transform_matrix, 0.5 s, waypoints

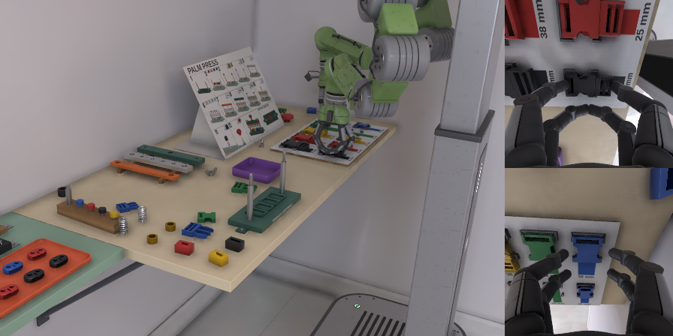R 388 -390 52, -16 -2 -99, 6 -100 1, 59, tips 18 -37 147, 18 37 147, -18 37 146, -18 -37 147. L 262 -41 28, 1 5 -100, -100 2 -1, 60, tips 18 39 146, 18 -37 146, -18 -5 137, -18 5 137. Base. Camera -291 1636 657, 41 -84 -37, -89 -45 4
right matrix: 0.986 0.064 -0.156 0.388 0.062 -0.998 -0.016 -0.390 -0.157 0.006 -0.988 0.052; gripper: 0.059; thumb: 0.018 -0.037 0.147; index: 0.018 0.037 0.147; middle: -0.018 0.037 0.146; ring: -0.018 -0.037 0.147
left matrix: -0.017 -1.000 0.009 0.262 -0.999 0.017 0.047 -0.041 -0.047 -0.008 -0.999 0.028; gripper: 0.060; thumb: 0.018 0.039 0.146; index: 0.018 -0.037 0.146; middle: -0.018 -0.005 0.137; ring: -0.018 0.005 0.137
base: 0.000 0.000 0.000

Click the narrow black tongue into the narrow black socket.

right matrix: 0.786 0.606 -0.126 0.461 0.598 -0.796 -0.098 -0.413 -0.160 0.001 -0.987 0.067; gripper: 0.040; thumb: 0.018 -0.026 0.146; index: 0.018 0.024 0.145; middle: -0.018 0.024 0.145; ring: -0.018 -0.023 0.145
left matrix: -0.016 -1.000 0.000 0.262 -0.999 0.016 0.052 -0.040 -0.052 0.001 -0.999 0.025; gripper: 0.045; thumb: 0.018 0.014 0.140; index: 0.018 0.002 0.133; middle: -0.018 0.005 0.130; ring: -0.018 -0.004 0.130
